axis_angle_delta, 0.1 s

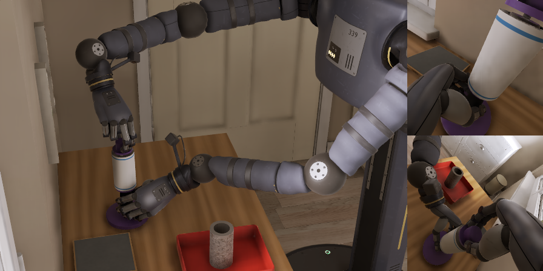R 653 -120 225, 0 0 -100, -11 99 0, 24, tips 15 27 124, 24 65 125, 6 67 125, -10 43 57, -22 42 52. L 659 -123 54, 45 -70 -56, -84 -54 -1, 20, tips 16 -28 124, 22 -60 125, 5 -65 126, -12 -64 121, -27 -59 109. Base. Camera 1058 1142 1067, -37 -76 -53, -90 44 0

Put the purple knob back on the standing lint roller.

right position: 0.2 0.0 -0.2; rotation: -0.06 0.03 -1.00 7.5; gripper: 0.9; thumb: 0.0 0.7 -0.2; index: -0.1 -0.5 -0.1; middle: 0.0 -0.3 -0.1; ring: 0.0 0.0 0.0; little: 0.0 0.0 0.0
left position: 0.1 0.3 -0.7; rotation: -0.12 0.91 0.39 0.6; gripper: 0.5; thumb: 0.0 -3.2 -1.3; index: -0.2 1.5 -0.6; middle: 0.0 1.1 -0.4; ring: 0.0 0.3 0.0; little: -0.2 0.0 0.0
base: 0.0 0.0 0.0
